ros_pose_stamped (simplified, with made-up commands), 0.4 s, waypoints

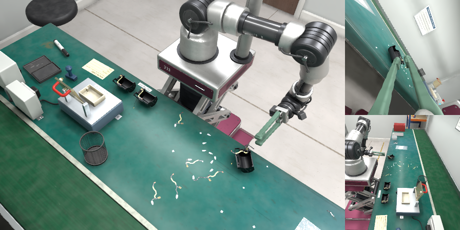R 180 395 58, 100 -6 -3, 1 -33 94, 12. Camera 883 546 982, -49 -38 -78, -64 77 2
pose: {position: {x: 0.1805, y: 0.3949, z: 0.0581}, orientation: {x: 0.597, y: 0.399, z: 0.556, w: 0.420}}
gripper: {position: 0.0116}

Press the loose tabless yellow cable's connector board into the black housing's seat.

pose: {position: {x: 0.1868, y: 0.3946, z: 0.0821}, orientation: {x: 0.767, y: 0.241, z: 0.546, w: 0.238}}
gripper: {position: 0.0000}
